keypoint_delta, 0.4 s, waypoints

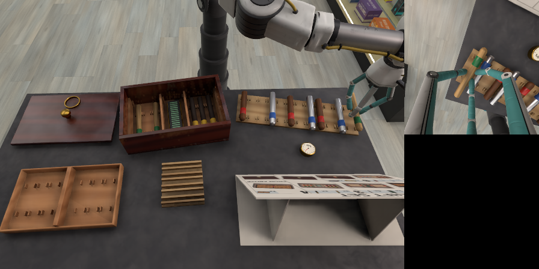R 475 629 477, 0 100 0, -99 0 16, 20, tips 0 -19 199, 13 8 199, -13 8 199. Base. Camera 1541, -2 85 53, 100 2 0

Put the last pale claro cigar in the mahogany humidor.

R430430500485500502515500498t500504499i500497500m501497500 B500500500
